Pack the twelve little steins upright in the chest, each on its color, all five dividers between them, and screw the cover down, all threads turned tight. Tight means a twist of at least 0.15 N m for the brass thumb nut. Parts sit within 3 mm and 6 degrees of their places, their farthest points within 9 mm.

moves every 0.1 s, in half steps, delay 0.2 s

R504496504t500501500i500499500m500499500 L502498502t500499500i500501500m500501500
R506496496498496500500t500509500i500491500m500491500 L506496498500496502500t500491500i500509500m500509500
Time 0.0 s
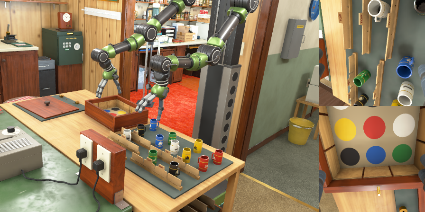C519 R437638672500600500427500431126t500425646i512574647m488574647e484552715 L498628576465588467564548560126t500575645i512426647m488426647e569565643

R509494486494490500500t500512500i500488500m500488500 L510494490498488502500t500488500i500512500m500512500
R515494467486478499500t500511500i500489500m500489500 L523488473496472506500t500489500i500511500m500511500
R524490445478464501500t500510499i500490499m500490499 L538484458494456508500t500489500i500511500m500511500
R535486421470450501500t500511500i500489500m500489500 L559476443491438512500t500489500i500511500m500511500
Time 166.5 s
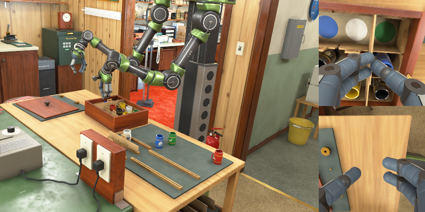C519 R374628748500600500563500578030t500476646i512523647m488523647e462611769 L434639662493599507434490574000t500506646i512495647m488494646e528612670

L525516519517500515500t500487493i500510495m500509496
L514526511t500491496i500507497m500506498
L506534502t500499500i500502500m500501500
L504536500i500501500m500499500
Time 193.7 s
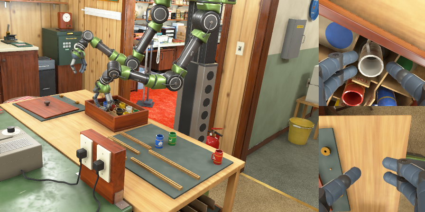C519 R374628748500600500563500578030t500476646i512523647m488523647e462611769 L432649649502600500411502545039t500529645i512472646m488472647e526611669

L518446455502486498500t500489500m500512500
L527472437502476498500t500498500i500502500m500502500
L532486419500468498500t500494498i500505498m500505498
L538496402500462498500t500499500i500501500m500502500
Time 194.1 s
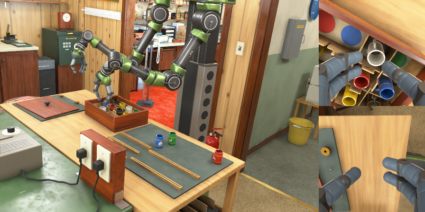C519 R374628748500600500563500578030t500476646i512523647m488523647e462611769 L434637643502600500408502540020t500519645i512482647m488482647e525609665

L543498390500460498500t500494499i500505499m500506499
L545500384500460498500t500492497i500507498m500508498
L545498380498458496500t500499501i500501501m500501501
L545498380498458496500t500500501i500501500m500501500
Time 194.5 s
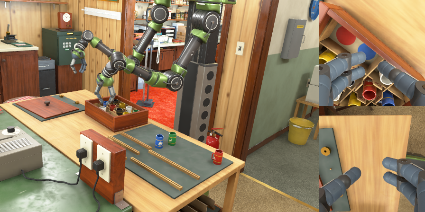C519 R374628748500600500563500578030t500476646i512523647m488523647e462611769 L440636625503600502402503517013t500516644i512485646m488485646e527609660

L545498380498458498500t500505502i500497501m500497501
L545500382500460498500t500502501i500499501
L545498382500460498500
L545498380498458498500
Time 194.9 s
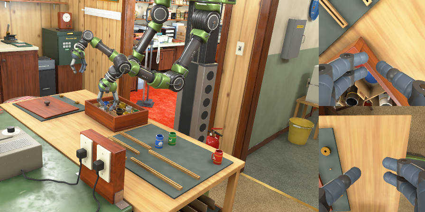C519 R374628748500600500563500578030t500476646i512523647m488523647e462611769 L447636603505600502400505491012t500515645i512486646m488487646e528607652

L545498380498458498500
L545498382498458498500
L545498382498460496500
L545498382498458496500
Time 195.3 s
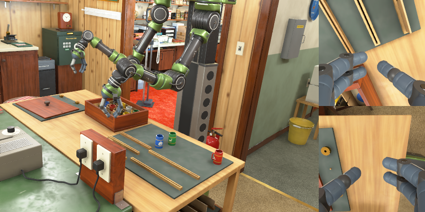C519 R374628748500600500563500578030t500476646i512523647m488523647e462611769 L455636581505600504406506466014t500516645i512485647m488486646e528603643

L545498382500460498500
L543498388500460498500
L541500398498464498500
L532506419498470498500
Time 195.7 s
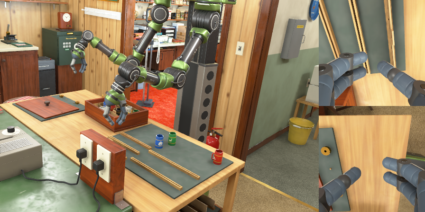C519 R374628748500600500563500578030t500476646i512523647m488523647e462611769 L462636560506600506418508443014t500516645i512485647m488486646e526595632

L525514441498478500500
L516526465498486500500
L509532480
L504524494
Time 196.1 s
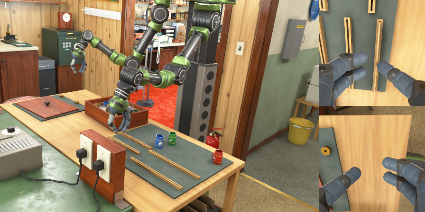C519 R374628747500600500563500578030t500476646i512523647m488523647e462611769 L468638545506600507429509430014t500516645i512485647m488486646e526589625

L502510498
hold
hold
L502498502
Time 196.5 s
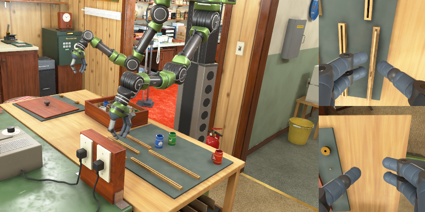C519 R374628748500600500563500578030t500476646i512523647m488523647e462611769 L468642544506600506431509428014t500516645i512485647m488486646e526589624

hold
hold
hold
L502498504
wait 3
L502512502
L502528502
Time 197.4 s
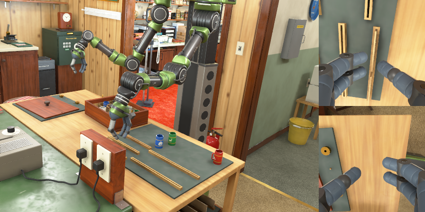C519 R374628748500600500563500578030t500476646i512523647m488523647e462611769 L468642544506600506431509428014t500516645i512485647m488486646e526589625

L502554504
L502568504
L502566504
L502550502t500496500i500505500m500503500
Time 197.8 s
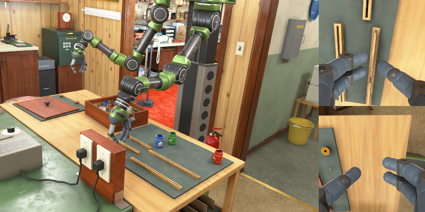C519 R374628748500600500563500578030t500476646i512523647m488523647e462611769 L468650544506600507431509429014t500516645i512485647m488486646e526589625

L502528502t500495500m500504500
L502514502t500495500i500506500m500504500
Lt500495500i500506500m500504500
Lt500495500i500506500m500504500
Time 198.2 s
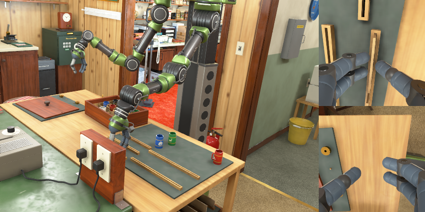C519 R374628748500600500563500578030t500476646i512523647m488523647e462611769 L468658544506600506431509429005t500512646i512490647m488489646e526589624

Lt500495500m500504500
Lt500500499i500501499m500504500
Lt500495498i500506498m500503499
L502496502t500484492i500514493m500510495
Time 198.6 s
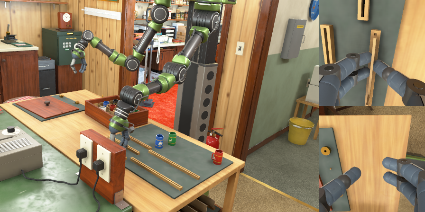C519 R374628748500600500563500578030t500476646i512523647m488523647e462611769 L468658544506600506431509428000t500509646i512492648m488492647e526589624

L502482502t500475486i500521490m500516491
L502462500t500473484i500523488m500519490
L502434500t500475484
L502410502t500475485
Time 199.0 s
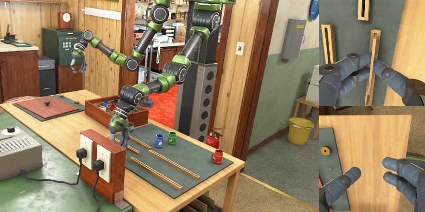C519 R374628747500600500563500578030t500476646i512523647m488523647e462611769 L468655544506600506431509428000t500507645i512493647m488493646e526589625

L502392510m500519490
L499386522500502500500
L494412540500516498500
L489446558502534498500
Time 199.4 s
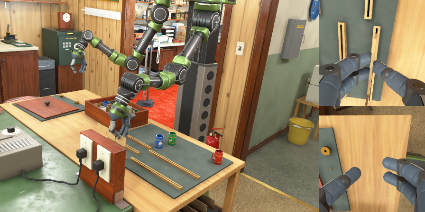C519 R374628748500600500563500578030t500476646i512523647m488523647e462611769 L468638545505600506430508429000t500507645i512494647m488493646e526590626

L483478579502548498500
L480492597502556498500
L477498611502560500500
L477498615502562500500
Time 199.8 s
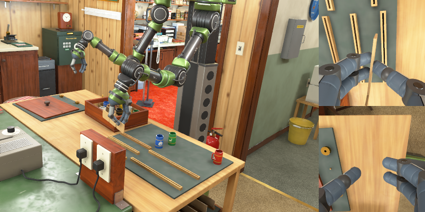C519 R374628748500600500563500578030t500476646i512523647m488523647e462611769 L465631558508600504415509449000t500507645i512494647m488493646e527595632

L475498615502562500500
L475498615502562498500
L475500615502562498500
L477500615502562498500
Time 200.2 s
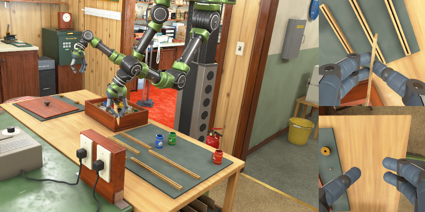C519 R374628748500600500563500578030t500476646i512523647m488523647e462611769 L461631578510600501402510485000t500507645i512494647m488493646e528602641

L477500613502562500500
L477500613502562500500
L477500613502562498500
L477498613502562498500
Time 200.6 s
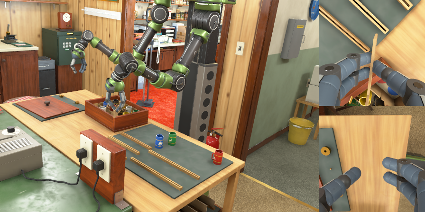C519 R374628748500600500563500578030t500476646i512523647m488523647e462611769 L456631599510599497403510523000t500507645i512494647m488493646e528606650

L477498613502560498500
L477500611502560500500
L482504597502554500500
L487512577502546498500
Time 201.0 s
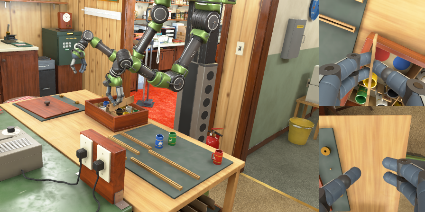C519 R374628748500600500563500578030t500476646i512523647m488523647e462611769 L452631619509599493419511558000t500507645i512494647m488493646e527608657

L492522552502530498500
L495532530
L499526514
hold
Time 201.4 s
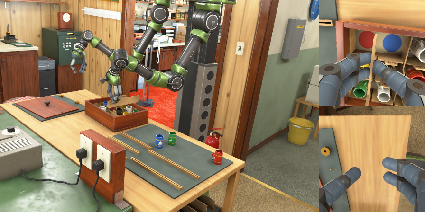C519 R374628748500600500563500578030t500476646i512523647m488523647e462611769 L450635631509599492434512574000t500507645i512494647m488493646e527609661

hold
Lt500476486i500523487m500520489
hold
hold
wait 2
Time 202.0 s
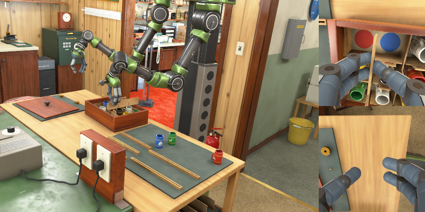C519 R374628748500600500563500578030t500476646i512523647m488523647e462611769 L450637631509599493434511574000t500507645i512494647m488493646e527610661

L502500498
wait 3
L504502500500498502500
L504508500
L504516500498498502500
L502520500
L502522500
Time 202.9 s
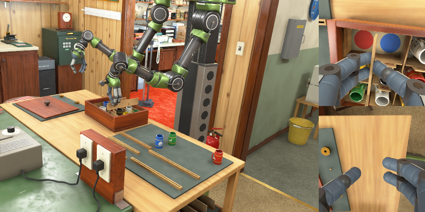C519 R374628748500600500563500578030t500476646i512523647m488523647e462611769 L450638631508599493433511573000t500507645i512494647m488493646e528610662

L502522500
hold
L502510498
hold
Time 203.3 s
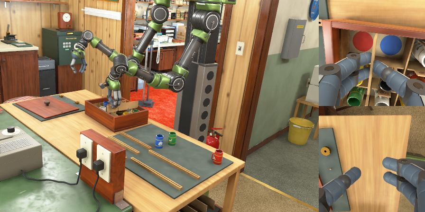C519 R374628748500600500563500578030t500476646i512523647m488523647e462611769 L450641631508599492433511573000t500507645i512494647m488493646e529611662

hold
hold
L502506500
L502516500
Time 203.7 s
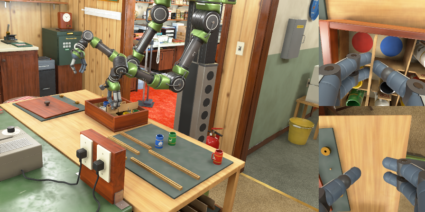C519 R374628748500600500563500578030t500476646i512523647m488523647e462611769 L450642631508599492433511573000t500507645i512494647m488493646e530611662

L502528500
L502534500
L502530500
L502522500
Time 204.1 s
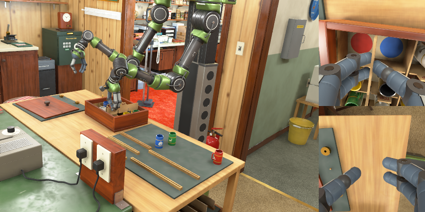C519 R374628748500600500563500578030t500476646i512523647m488523647e462611769 L450646631508599492433511573000t500507645i512494647m488493646e530611663

L504512500
Lt500482490i500517491m500516492
Lt500494498i500506498m500505498
Lt500501500i500499500m500499500
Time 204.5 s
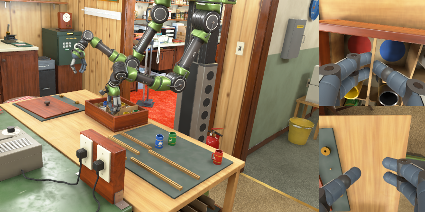C519 R374628748500600500563500578030t500476646i512523647m488523647e462611769 L450650631508599492433511573000t500507645i512494647m488493646e531611663

Lt500502500i500498500m500498500
Lt500503500i500497500m500497500
L502500500t500504500i500496500m500496500
Lt500505500i500494499m500495500
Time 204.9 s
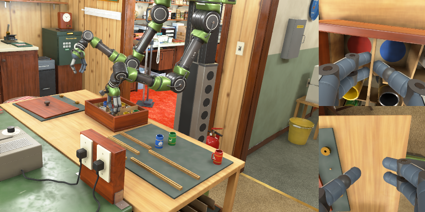C519 R374628748500600500563500578030t500476646i512523647m488523647e462611769 L450650631508599492433511573002t500510645i512491647m488491646e531612663

Li500496499m500497500
hold
Li500499500
hold
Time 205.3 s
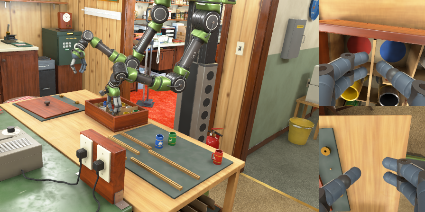C519 R374628748500600500563500578030t500476646i512523647m488523647e462611769 L450650631508599492433511573011t500515645i512486646m488487646e531612663

hold
L502484500
L504466500t500497500i500504500m500503500
L506446502502500502500t500496500
L512438509504500502500t500496500i500504500m500504500
L523452517514500511500t500496500i500505500m500504500
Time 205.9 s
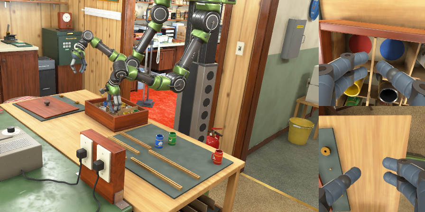C519 R374628748500600500563500578030t500476646i512523647m488523647e462611769 L450645631507599492433511573007t500513645i512489646m488489646e531611663

L535472526523500521500t500496500m500504500
L547492534529502527500t500496500i500505500m500504500
L548498536531502529500t500496500m500504500
L544502536529502525500t500498499i500502499m500501499
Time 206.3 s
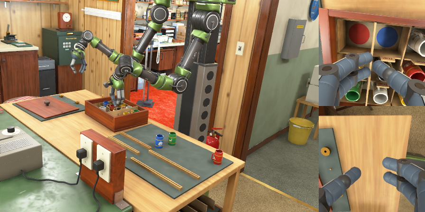C519 R374628748500600500563500578030t500476646i512523647m488523647e462611769 L454639635497600503433495574000t500508645i512493647m488493646e537614664

L537508530523500521500t500494497i500505498m500504498
L523518519515500515500t500490495i500508496m500507497
L514528509t500489495i500509496m500509497
L506534502t500496498i500504498m500503499
